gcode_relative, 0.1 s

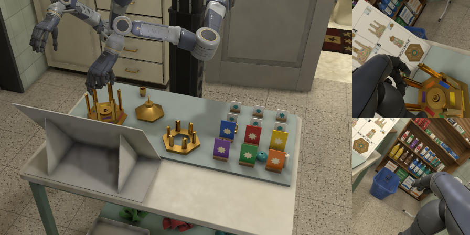R 421 -431 1004, 42 5 -90, 90 9 43, 96, tips 15 -12 123, 21 106 124, 4 106 125, -13 107 122, -28 104 102. L 585 -85 999, 1 6 -100, -91 42 1, 52, tips 16 -3 121, 17 -94 123, 5 -46 95, -10 -41 66, -22 -39 59. Base. Camera 1598 583 1813, -73 -27 -63, -35 94 1

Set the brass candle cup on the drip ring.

T2 G91 G1 X0.0 Y0.0 Z0.0 A0.0 B0.0 C0.0 S96.0
T2 M100 (thumb) 2.6 1.2 -0.6
T2 M100 (index) 2.4 2.4 0.4
T2 M100 (middle) 0.3 -7.1 1.1
